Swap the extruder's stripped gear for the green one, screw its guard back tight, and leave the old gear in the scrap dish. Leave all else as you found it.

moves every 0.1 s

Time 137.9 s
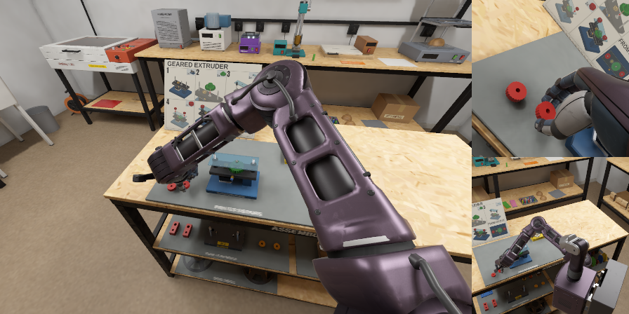C542 R462611343500600500497500600022t513522604i520556605m505556605r492534549l482533545e520532321 E476542

R500463498500497499500l500501498
R500456498500483499500
R500452499500469500500t501516496r500501499
R501452499500462500500t501517495i499491498m500492497l500501499e543479494
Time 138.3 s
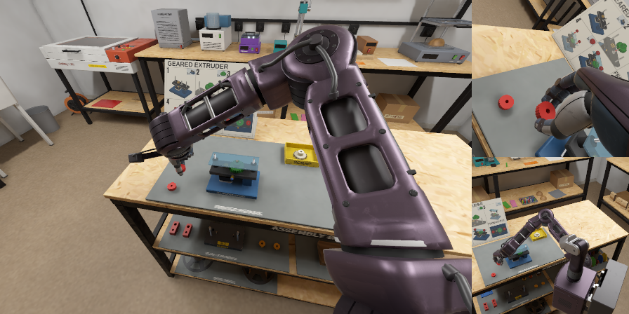C542 R462592343501600500467500594021t513522604i520556605m505556605r492535548l482534543e530521318 E476542

R505455499500459500500e544485493
R516464501500459500500i498490497r500501499
R530476503500460500500l500501500
R543489504499463500500
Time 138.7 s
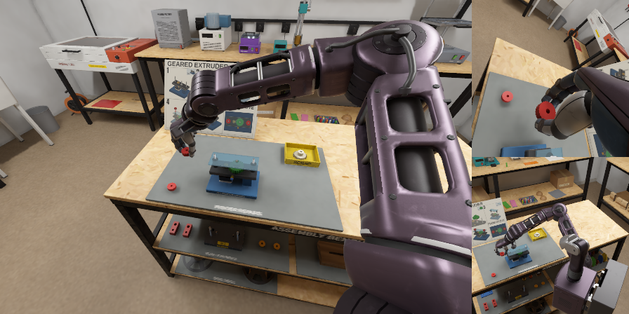C542 R471578344501600501419500558021t513522604i520555605m505556605r492536547l482535543e551520316 E476542

R552498505499464500500
R555501505499465500500
R555502504500466500500
R554502504500466499500e530525491
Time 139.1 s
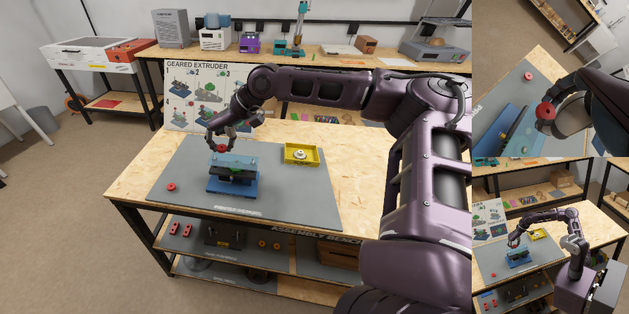C542 R495578347500600501401500511021t513522604i520556605m505556605r492536547l482535543e574534313 E476542

R552503503499466499500e521519492
R545505503499467500500e512515496
R536509502499470499500
R521515501499475498500
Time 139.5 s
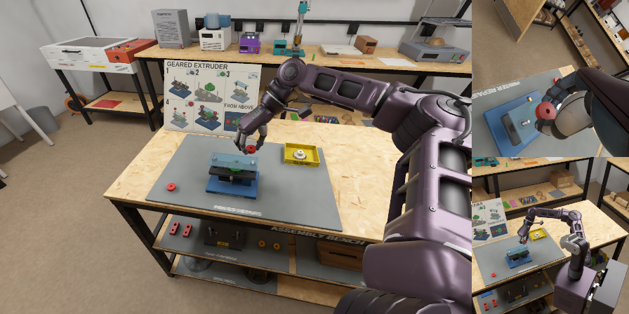C542 R513581348499600501406499465021t513522604i520556605m505556605r492536547l482535543e579541311 E476542

R507518500499479499500
R501513499499488499500
R499504498499496499500
R500500498
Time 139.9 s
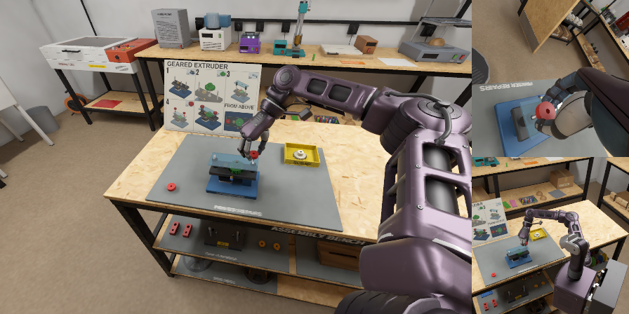C542 R514585348499600500413499451021t513522604i520556605m505556605r492536547l482535543e577543313 E476542

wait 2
R500500499
R500501499
R500502499
R500504499
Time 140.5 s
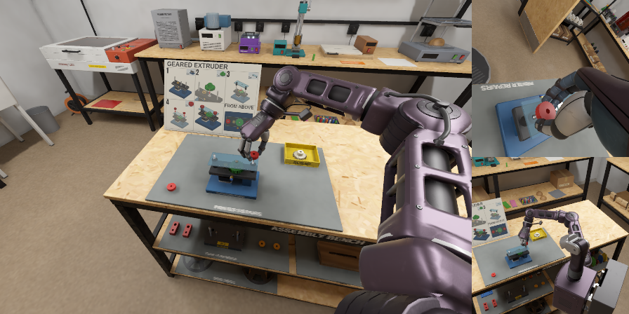C542 R514586348500600500413500451021t513522604i520556605m505556605r492536547l482535543e577543314 E476542

R500505499
R500504499
hold
R500502499
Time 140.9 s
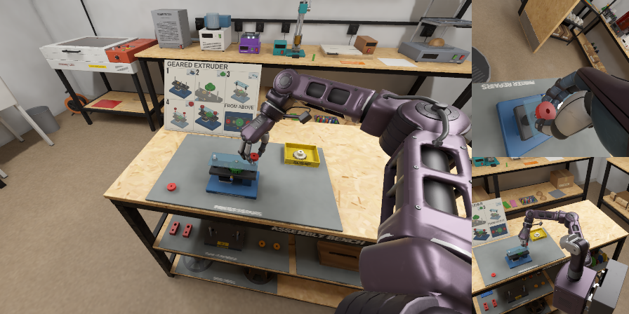C542 R514588348500600500413500451021t513522604i520556605m505556605r492536547l482535543e577544314 E476542

hold
hold
R500502499t503519494
R499504499t503520494i499490497m499491497
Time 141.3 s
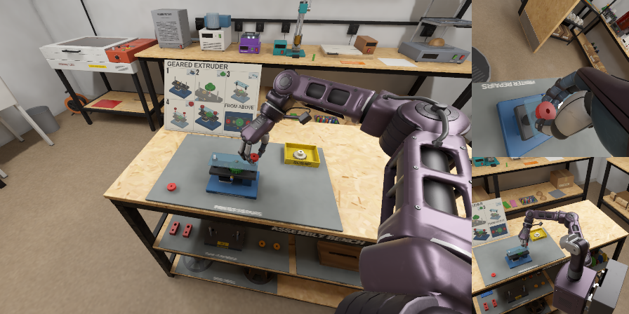C542 R514588348500600500413500451021t513522604i520556605m505556605r492536547l482535543e577544314 E476542

R499504499i499489497
R500504499501504500500
R500502499501523499500e517498488
R500500499500543499500
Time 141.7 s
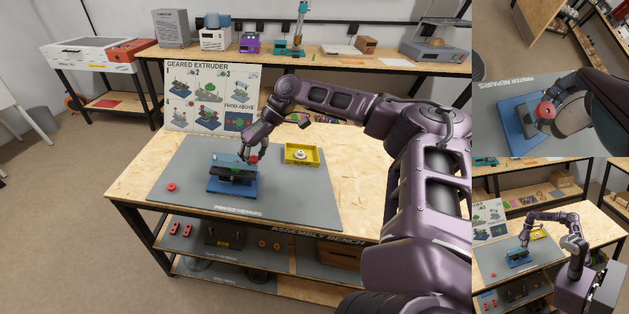C542 R514590348501600500407501464021t514523604i521556605m504556605r492536547l482535543e580544312 E476542

R500501499500552500500
R500500499500553501500
R500500499501551501500e517496483
R500501499501548500500
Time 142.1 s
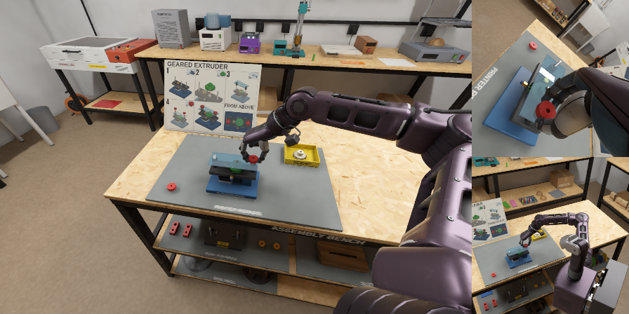C542 R514590348501600500408501539020t514523604i521556605m504556605r492536547l482535543e590543303 E476542

R499501499500549500500
R499501499500550500500e495499505
R499501499500551500500
R499500500500554500500e475486519
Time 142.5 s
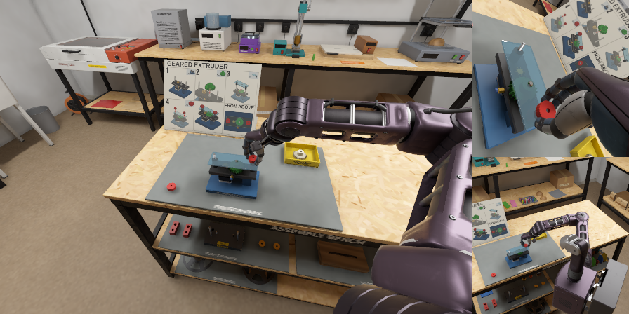C542 R514590348500600499458501591020t514523604i521556605m504556605r492536547l482535543e588542305 E476542

R499501499500555500500e463470521
R498501499500555499500t501519494m501491496e448448518
R499501499500555499500e435437510
R500500499500556498500e430443503
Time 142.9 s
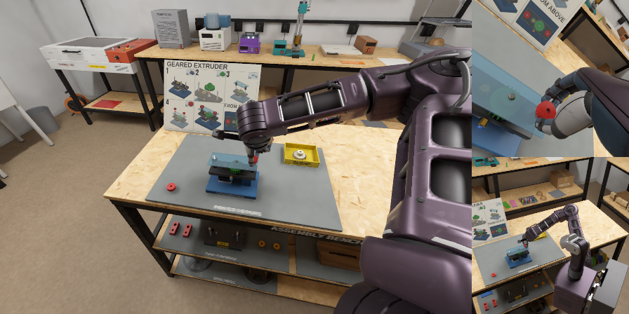C542 R513590348499600499538501593021t512523604i521556605m505556605r492536547l482535543e567522312 E476542

R500500500501546498500t501511497i499494498m500494498e441462500
R500500500501523499500t500501500i500499500m499499500e468481498
R501500499500507500500t501498500i500502500m499501500
Rt502497500i500505500m499504500e494495498
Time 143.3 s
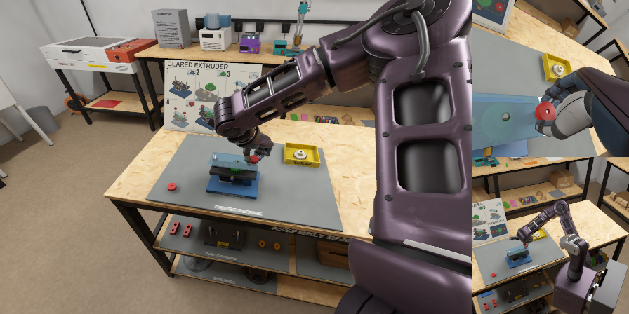C542 R514590348500600500573500569024t512520605i521556605m505557605r492536547l482535543e552512311 E476542

R499500499500490499500t501496500i499506500m500506500r500500501l500500501
R498499499500470500500m500504500r500499504l500499503
R499499499500454500500m501502500r500499503l501497504e547514493
R500499498500449500500r500498505l500499503e562534494
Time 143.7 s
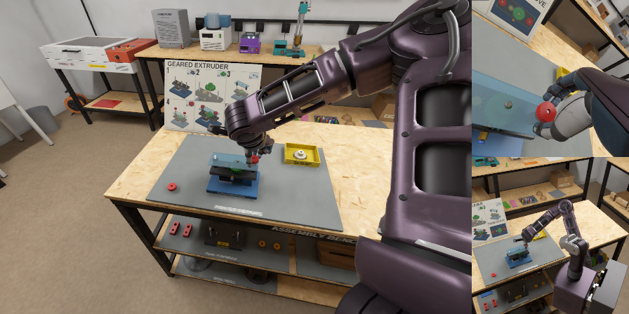C542 R514590348500600500541500591032t513517605i520562605m505562605r492535550l482534545e561513309 E476542

R499499498500449500500r500500503e566550493
R499499499500448501500t500501500r500501503l501499502e559556489
R500499500500449501500r500500502l501499503e547554486
R501499500501449500500e535544485
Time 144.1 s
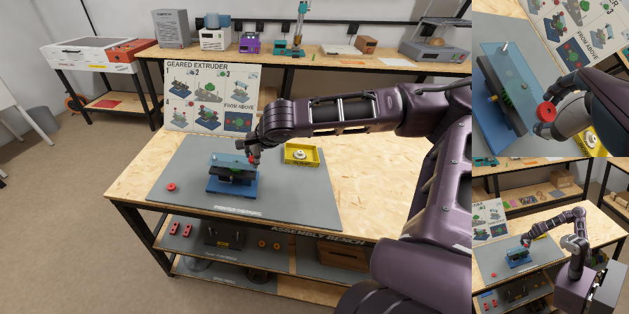C542 R513590348501600499465501594032t513517605i520562605m505562605r492535553l482533548e585535305 E476542

R501500500501450500500
R500499500500452501500r500499501l500500501
R499499500500452501500
R499499500500453501500
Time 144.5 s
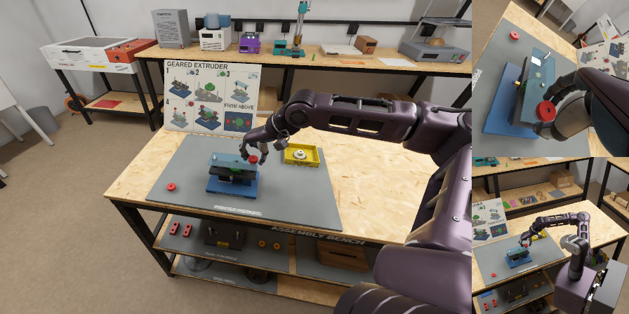C542 R514590348501600500411501546032t513517605i520562605m505562605r492534555l482533550e590542303 E476542

R499499500500451501500r500500501
R499499500500450501500
R498499499500451500500
R498499499500460500500e474498519
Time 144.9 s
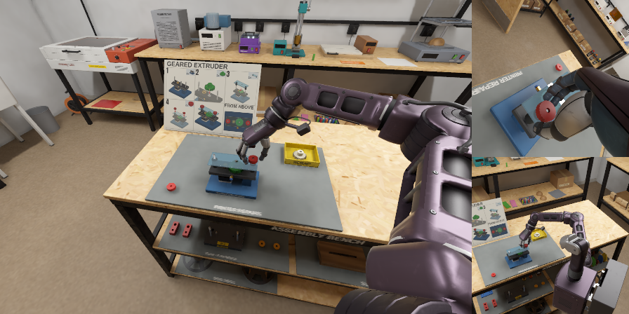C542 R514590348500600500403500474032t513517605i520562605m505562605r492534556l482533550e582544310 E476542

R499500499500470500500
R499499499500474500500e480496512
R499500498500477500500t500506500i500495500m500495500e479486510
R499500499500486499500e486484504
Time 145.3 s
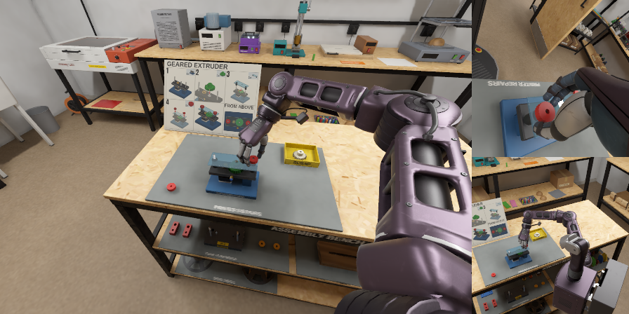C542 R514590348499600500422499438030t513518605i520561605m505561605r492534556l482533550e573541315 E476542

R500499499i500494500
Rt500503499i500499500m499500500
R500500499501500500500t500510497i499497499m500498499r500500499l500500499
Rt501517495i499493498m500494498r500500497l500500498
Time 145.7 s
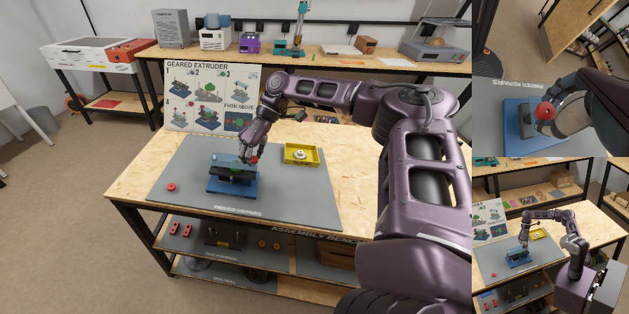C542 R514590348500600500425500434024t513521605i520557605m505558605r492534556l482533550e571539316 E476542

Rt502520493i499491497m500491496l501500498
Ri499491497l501500498
Rt502520494i499490497m500490497r500500498l501501498
R498498498m500491497r500500498
Rt501520494r500500498l500500498
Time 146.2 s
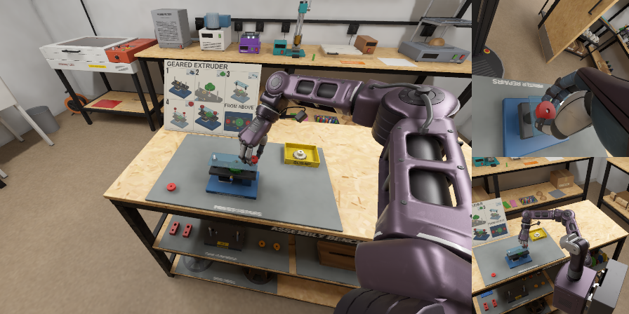C542 R514590348500600500425500434021t513522604i521556605m505556604r492534551l483533546e571539316 E476542

Rr500500498l500500498
hold
Rr499500498l500500498
hold
R499499498500514500500t502523491i498490497m499490496r500501498l500501499
R499499498500534500500t502524491l500501499
